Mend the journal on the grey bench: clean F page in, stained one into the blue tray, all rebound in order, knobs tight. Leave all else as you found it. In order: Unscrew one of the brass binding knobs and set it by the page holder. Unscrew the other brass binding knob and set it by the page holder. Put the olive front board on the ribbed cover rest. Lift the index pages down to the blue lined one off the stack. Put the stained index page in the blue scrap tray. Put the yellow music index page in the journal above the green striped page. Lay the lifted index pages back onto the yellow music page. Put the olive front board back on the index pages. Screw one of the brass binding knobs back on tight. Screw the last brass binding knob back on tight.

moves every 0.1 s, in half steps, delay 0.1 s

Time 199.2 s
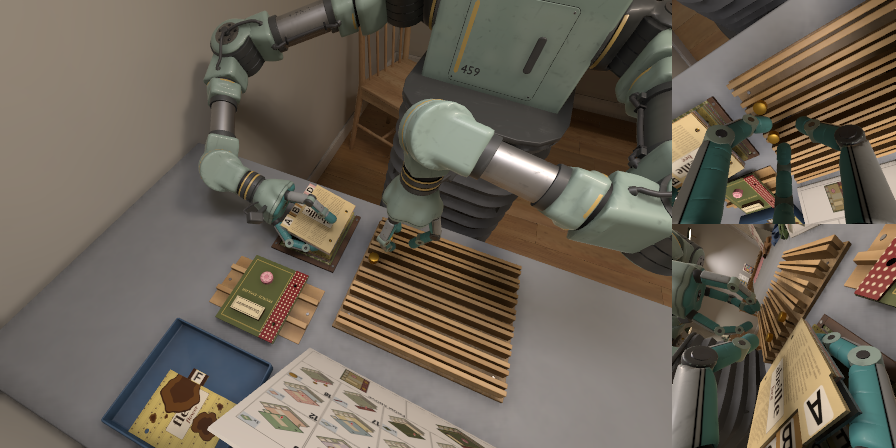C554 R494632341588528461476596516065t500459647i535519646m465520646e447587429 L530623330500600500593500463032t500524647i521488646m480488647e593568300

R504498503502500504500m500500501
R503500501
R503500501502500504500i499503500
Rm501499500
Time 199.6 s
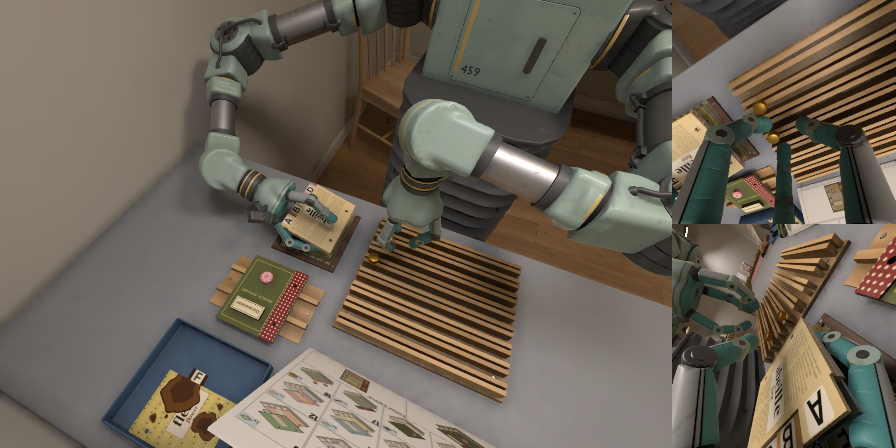C554 R494632342587530462475595516065t500459647i536519647m464520647e447586429 L530623330500600500593500463032t500524647i521488646m480488647e593568300

Ri499504500
Ri498504500m501499499
hold
Ri498505500
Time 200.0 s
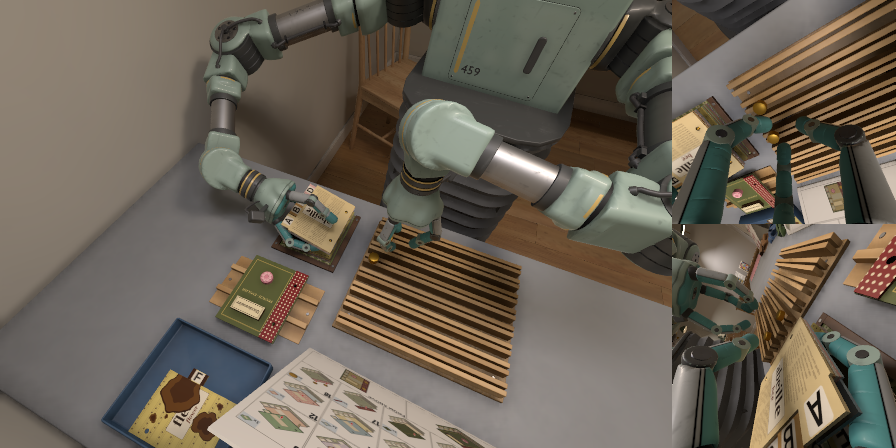C554 R494632342587531462473595516065t500459647i536519647m465521647e447586429 L530623330500600500593500463032t500524647i521488646m480488647e593568300

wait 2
R503500501
Ri499505500m500498500
R501500502500500500500
R500498504496500500500i499506500
R490498510494500501500
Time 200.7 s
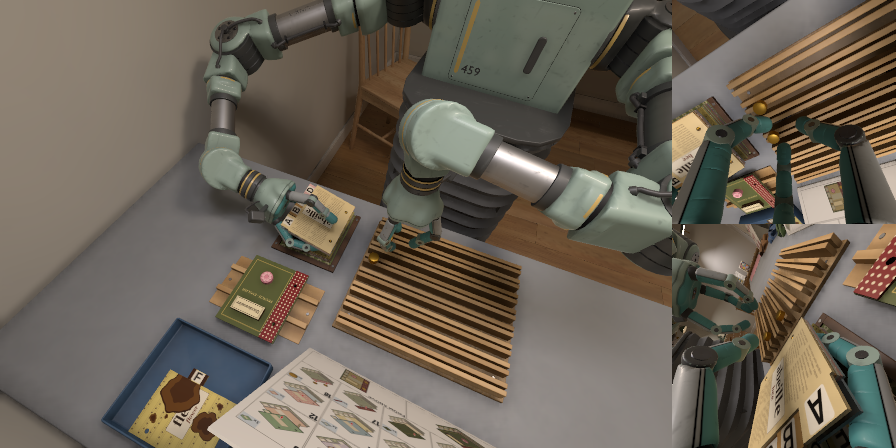C554 R494632342587531462473595516064t500459647i535519647m465520647e447586429 L530623330500600500593500463032t500524647i521488646m480488647e593568300

R478496518494500501500
R468496524
R466494525497500499500
R465494523i501503500m501499500
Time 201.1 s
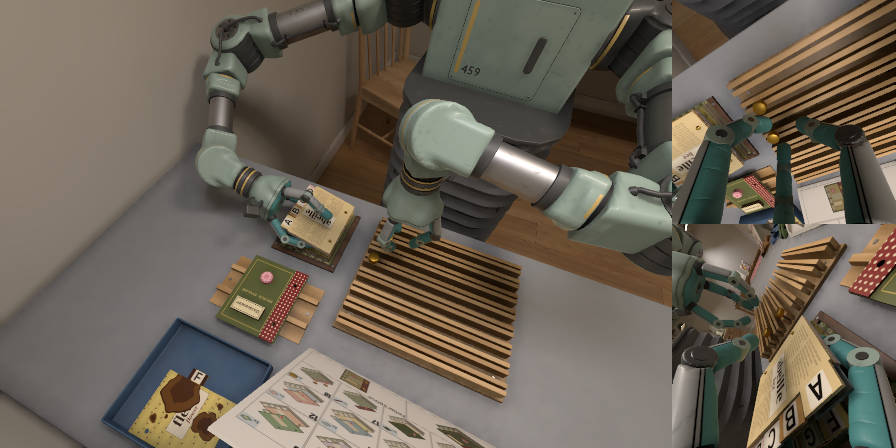C554 R492632343587530461472595512064t500459647i533521647m465520647e447586432 L530623330500600500593500463032t500524647i521488646m480488647e593568300

R465492523498500496500
R465492523499498494500i502502499
R467492522499494494500i502501499m501499499
R471494518500488500500i501498500
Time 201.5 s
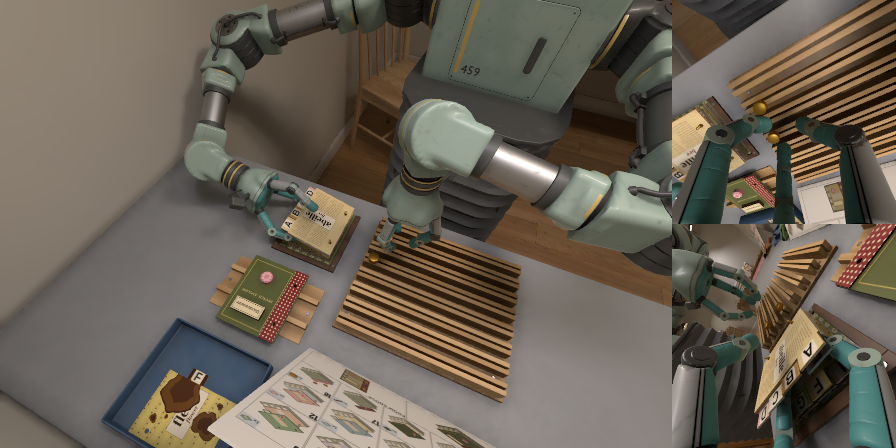C554 R485632348587529460473596511065t500459647i534524647m465520647e446585435 L530623330500600500593500463032t500524647i521488646m480488647e593568300

R475498513503484510500i500496501
R481502510507484521500m500499500
R484504508512484530500m499500500
R488504507513486536500i500498500m499501501
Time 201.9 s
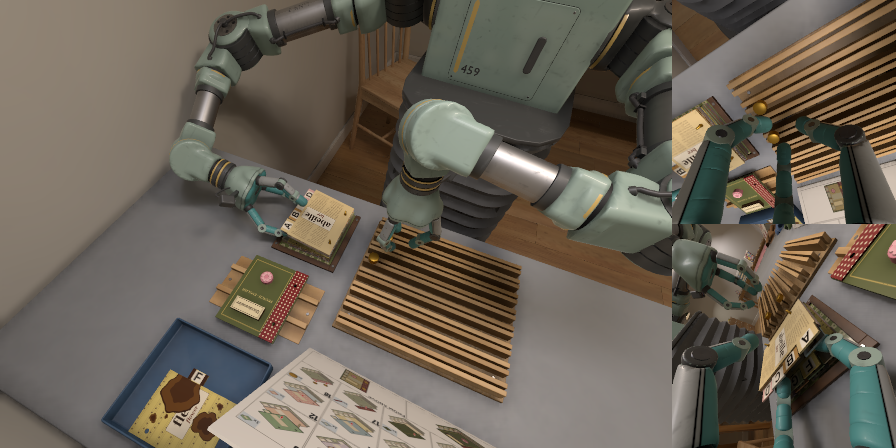C554 R479632351589532468470595510065t500459647i535522647m466519646e446584432 L530623330500600500593500463032t500524647i521488646m480488647e593568300

R492502506512488539500
R496502505510492536500
R496500505507496530500i499498499
R494498506507500521500
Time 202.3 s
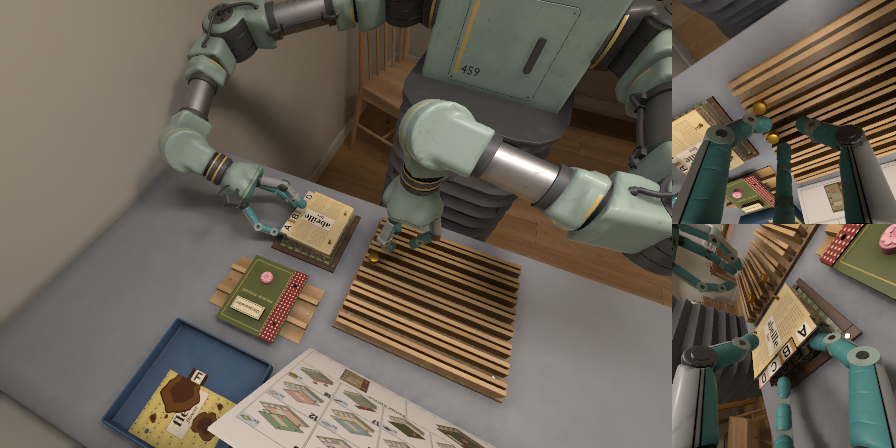C554 R476634352582553477449585514065t500459647i535521647m465520647e445578430 L530623330500600500593500463032t500524647i521488646m480488647e593568300

R490496507503502514500
R490492507502500512500
R489486506503496519500
R488480504506494524500i501501500
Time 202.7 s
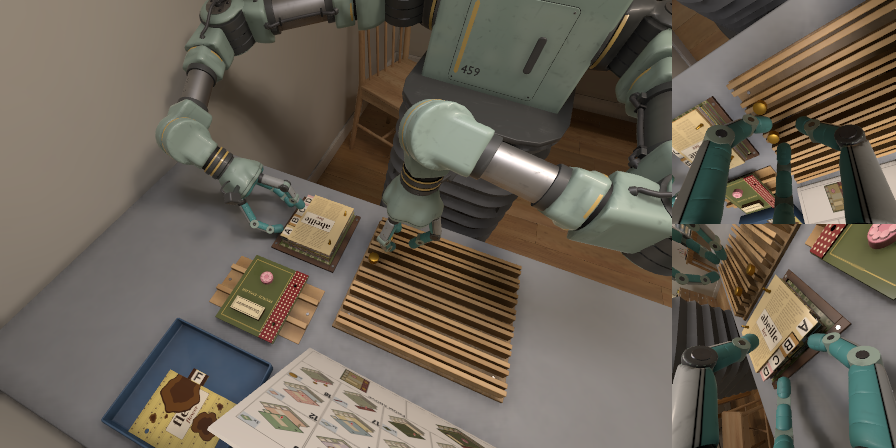C554 R474634353575562479440578516064t500459647i534519646m465520647e444576432 L530623330500600500593500463032t500524647i521488646m480488647e593568300

R487478505508492528500
R488482504507492521500
R495488503
R500494500500498504500
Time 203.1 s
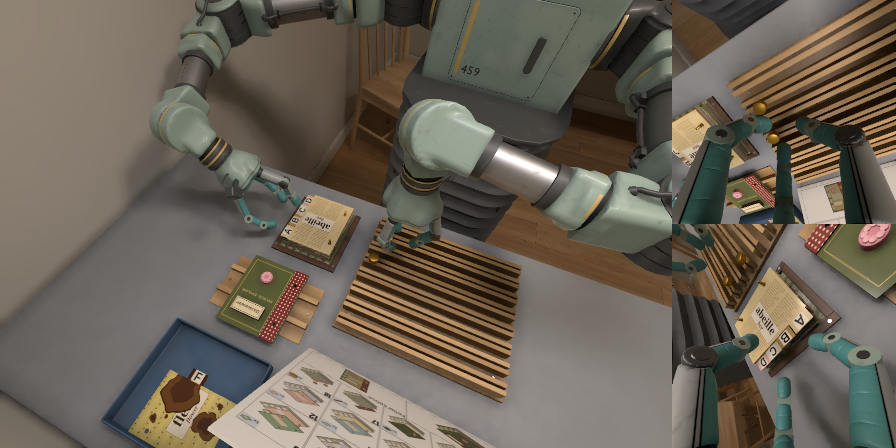C554 R471631354566573485428568516065t500459647i535520646m465520647e443571431 L530623330500600500593500463032t500524647i521488646m480488647e593568300

hold
hold
hold
hold
hold
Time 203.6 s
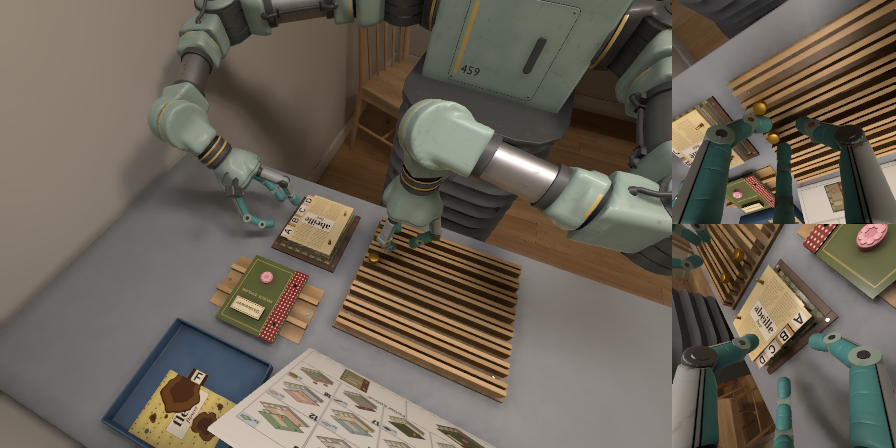C554 R471631354565575485427567516065t500459647i535520646m465520647e443571431 L530623330500600500593500463032t500524647i521488646m480488647e593568300

R505498502
hold
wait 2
R503478501e499506498
R502458499t500496500i503503501m496502500e498496501
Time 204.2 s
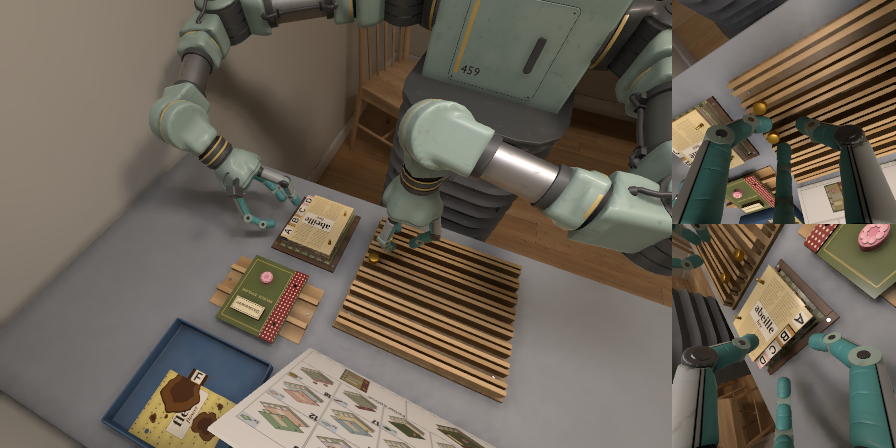C554 R471631354565575485427567516065t500459647i535520646m465520647e443571431 L530623330500600500593500463032t500524647i521488646m480488647e593568300

R497438490t500487500i511507501m489506500
R493430479t500480500i518511500m482510500
R490434464t500475500i522513500m478513500
R491442457501500502500t500474499i524514499m476514499
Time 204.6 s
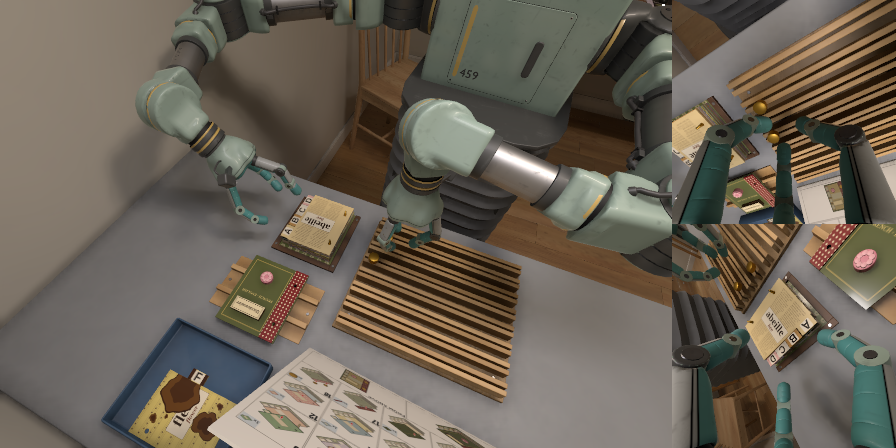C554 R470623353565575485427567516086t500448647i544525647m456525647e443569431 L530623330500600500593500463032t500524647i521488646m480488647e593569300

R493458456505504504500t500478499i520512499m480512499
R495474462506510508500t500487500i513507499
R499488469508514511500t500493500
R502496474508516516500t500498500
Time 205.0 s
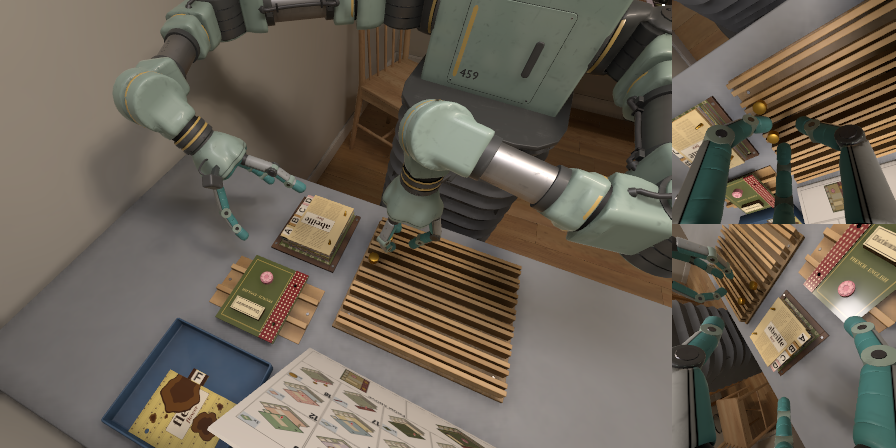C554 R469615345563576486426565519142t500420646i570540646m431540646e443565423 L530623330500600500593500463032t500524647i521488646m480488647e593569300

R504498473509518518500
R504500473509518518500
R502504470511518517500
R504504469511518517500
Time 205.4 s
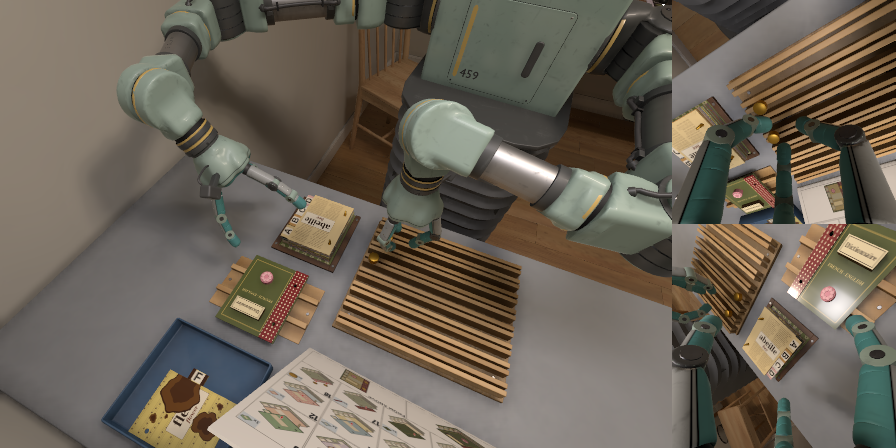C554 R468615339553583484423555532142t500418646i571541646m429541646e444564420 L530623330500600500593500463032t500524647i521488646m480488647e593569300

R503506467511518517500
R503506467509518518500
R504508469509518518500
R503508467509518518500
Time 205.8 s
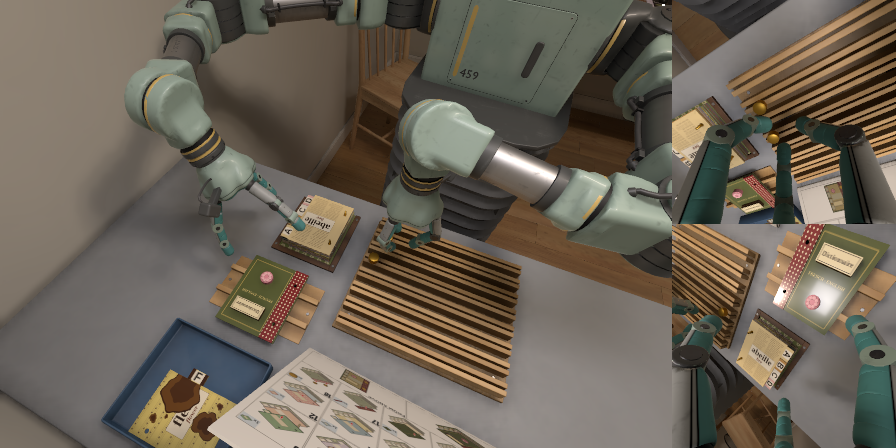C554 R468617333542589485422545544142t500418646i571541646m429541646e445562414 L530623330500600500593500463032t500524647i521488646m480488647e593569300

R504508466511518517500
R504508466511518517500
R504508466511518517500
R503508467509518518500
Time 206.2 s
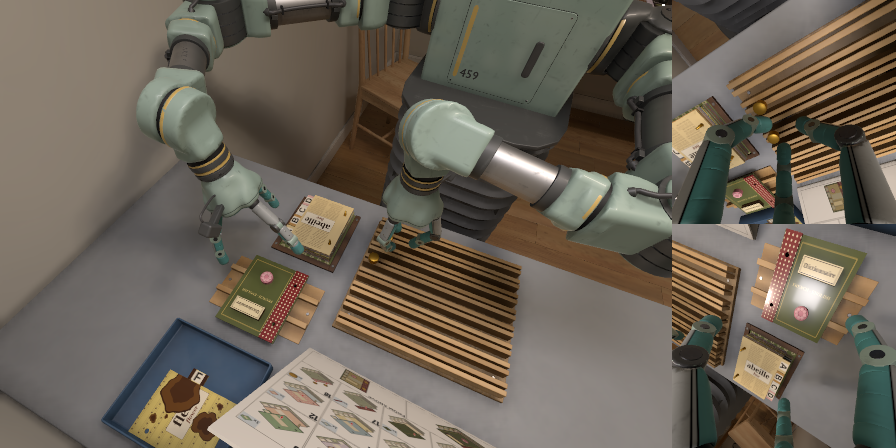C554 R468619327531594487423533555142t500418646i571541646m429541646e447560407 L530623330500600500593500463032t500524647i521488646m480488647e593569300

R503506467509518518500
R504508469509518518500
R504508469511518517500
R504508469511518517500
